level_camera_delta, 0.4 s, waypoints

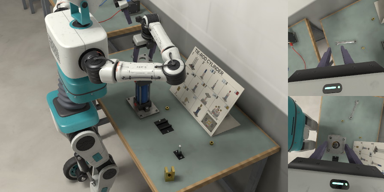R 1 953 1401, -14 95 28, 89 0 45, 75. L -85 969 1840, 24 94 24, 28 17 -94, 42. Base. Camera 1278, 0 65 76, 100 -1 0

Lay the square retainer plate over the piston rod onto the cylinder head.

R501538498501499500490 L500500500 B500500500
